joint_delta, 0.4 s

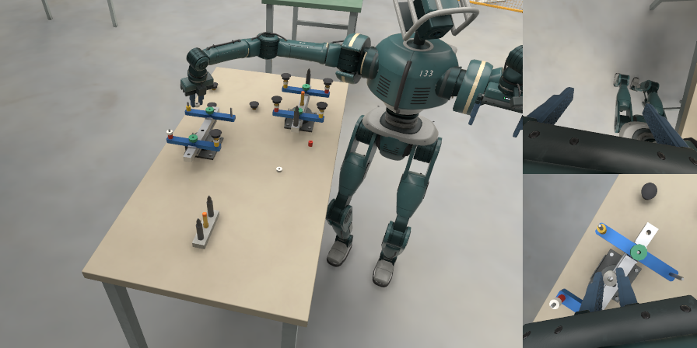R joints 105 71 -100 52 76 -99 -82, 415 -681 186, -13 -23 -96, -87 49 0, 21. L joints 3 123 29 120 -45 97 -139, 289 300 344, 0 0 -100, 0 -100 0, 110. Torso joints 406. Base. Camera 1501 198 1065, -65 -36 -67, -49 87 1

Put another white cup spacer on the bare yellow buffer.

R498561510490476553313479 L500500500500500500500500
